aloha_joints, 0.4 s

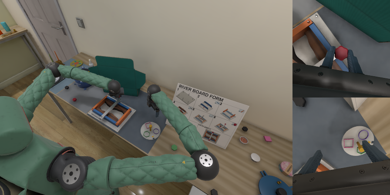R joints 111 70 -110 120 -85 86 -92, 649 -397 153, 0 0 -100, -64 -76 0, 105. L joints 92 21 -94 111 -110 97 -60, 708 -62 119, 34 20 -92, 51 -86 1, 31. Torso joints 654. Base. Camera 22 -593 1039, 61 25 -75, 36 -93 -1
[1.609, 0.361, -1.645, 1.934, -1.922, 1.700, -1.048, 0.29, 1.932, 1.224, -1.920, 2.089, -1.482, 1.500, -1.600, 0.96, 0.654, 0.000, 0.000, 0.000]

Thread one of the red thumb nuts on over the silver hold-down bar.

[1.589, 0.358, -1.663, 1.927, -1.947, 1.682, -1.048, 0.00, 1.932, 1.224, -1.920, 2.088, -1.482, 1.500, -1.600, 0.96, 0.654, 0.000, 0.000, 0.000]
